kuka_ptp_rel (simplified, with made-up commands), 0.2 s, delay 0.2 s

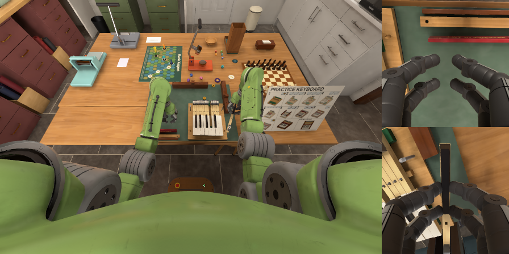R joints 8 -6 79 30 135 127 -124, 539 -264 923, 1 1 -100, -34 -94 -1, 4, tips 18 -9 146, 18 11 146, -18 11 146, -18 -10 146. L joints -10 -23 81 51 53 -139 -27, 475 127 928, 1 1 -100, 1 100 1, 14, tips 19 15 147, 18 -15 147, -18 -15 146, -18 15 146. Torso joints 744. Base. Head 0 63. Camera 96 0 1570, 45 0 -89, 0 -100 0

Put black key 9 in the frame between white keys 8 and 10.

R: PTP_REL {A1 -1.24, A2 -0.78, A3 -1.75, A4 3.85, A5 -0.65, A6 1.52, A7 14.59}
R: GRIP(0.0)
L: GRIP(13.8)
